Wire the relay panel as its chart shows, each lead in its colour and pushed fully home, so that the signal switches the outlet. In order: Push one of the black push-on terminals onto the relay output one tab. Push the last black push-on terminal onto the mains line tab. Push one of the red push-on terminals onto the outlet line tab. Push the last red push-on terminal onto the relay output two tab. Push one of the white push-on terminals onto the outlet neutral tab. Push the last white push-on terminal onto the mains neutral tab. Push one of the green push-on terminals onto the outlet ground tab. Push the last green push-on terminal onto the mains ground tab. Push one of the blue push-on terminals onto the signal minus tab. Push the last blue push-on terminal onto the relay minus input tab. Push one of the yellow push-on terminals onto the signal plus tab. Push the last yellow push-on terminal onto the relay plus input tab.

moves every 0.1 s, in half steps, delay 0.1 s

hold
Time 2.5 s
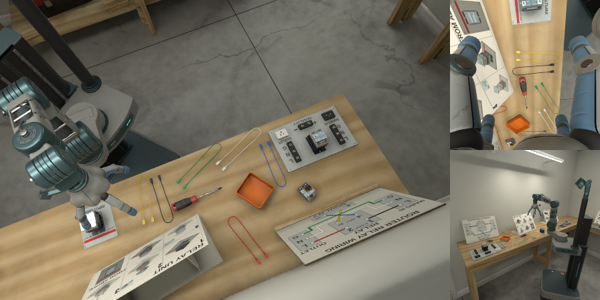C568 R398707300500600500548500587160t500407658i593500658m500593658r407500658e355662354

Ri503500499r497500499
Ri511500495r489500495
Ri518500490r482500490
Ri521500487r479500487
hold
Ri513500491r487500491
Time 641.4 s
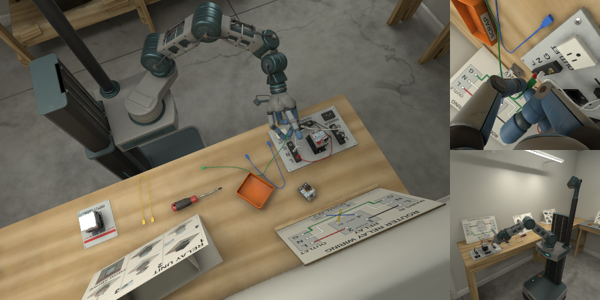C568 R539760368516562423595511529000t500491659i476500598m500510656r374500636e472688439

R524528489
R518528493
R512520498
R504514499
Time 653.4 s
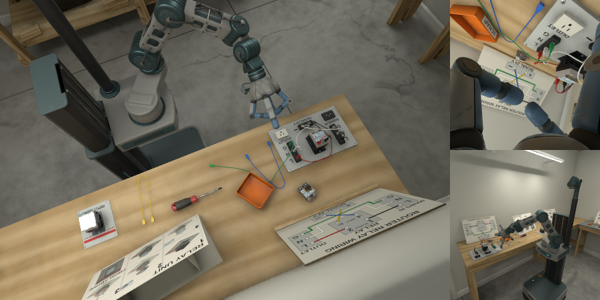C568 R525743374538561430592467521011t500484626i621500641m500514624r378500640e445674443

R429498469543536474500
R428498468543540476500
R428498468541542478500
R428498468541542480500
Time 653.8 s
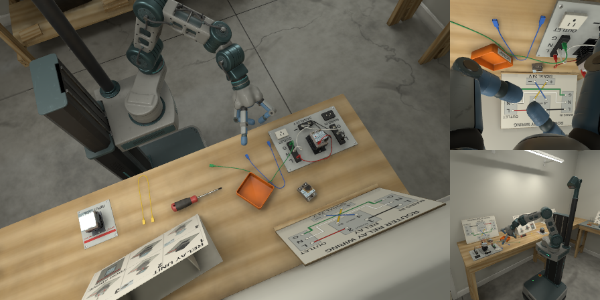C568 R510743368534573441583448483015t500483627i624500638m500517627r376500638e433668439

R428498468539544482500
R427498466539546482500
R427500466539546484500
R430498466538548487500
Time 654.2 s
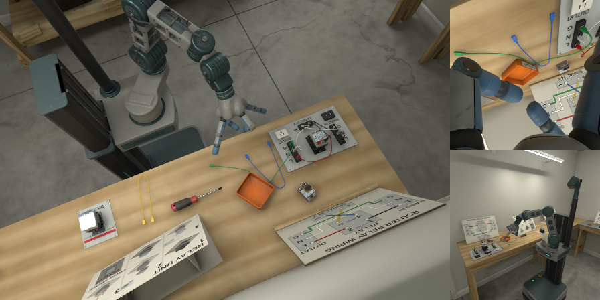C568 R495742362527584453563447443015t500483627i624500638m500517627r376500638e425664436

R430498466537550489500
R430500466534550491500
R430500466533550497500
R434502468534550501500
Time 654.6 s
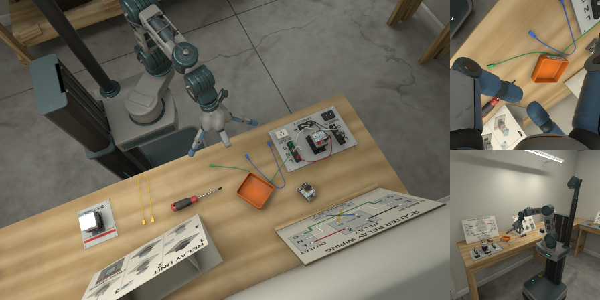C568 R479742356520592467533462413015t500483627i624500638m500517627r376500638e425663433

R439504469534548511500
R445504470535546518500
R453506473533540525500
R459508477530536528500
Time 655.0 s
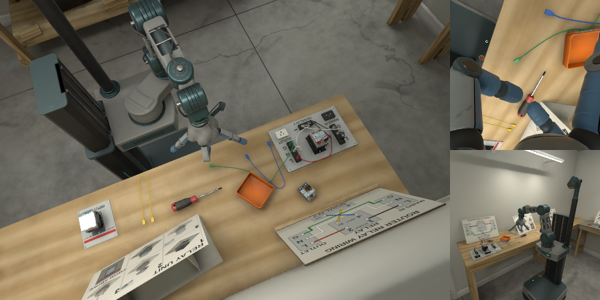C568 R466743350503599487501486401015t500483627i624500638m500517627r376500638e431664424

R472506484522526521500
R484504490514518514500
R492502496507508509500
hold
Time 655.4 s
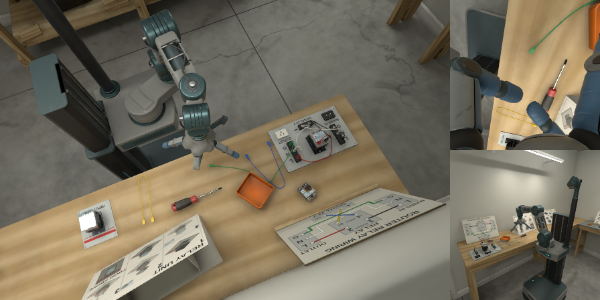C568 R460744347489599501485500401015t500483627i624500638m500517627r376500638e440667412

hold
R500502500498500501500
hold
hold
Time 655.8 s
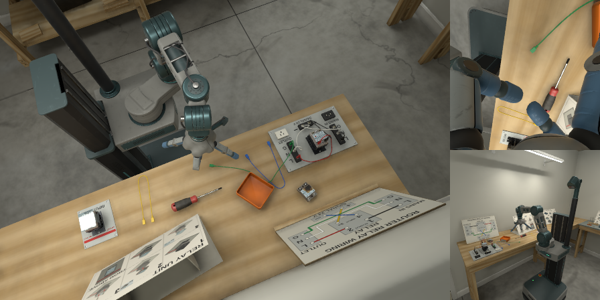C568 R460744347488599502485500401015t500483627i624500638m500517627r376500638e442668411

Ri495500504r495500495
Ri486500511
Ri488500510
Ri486500510
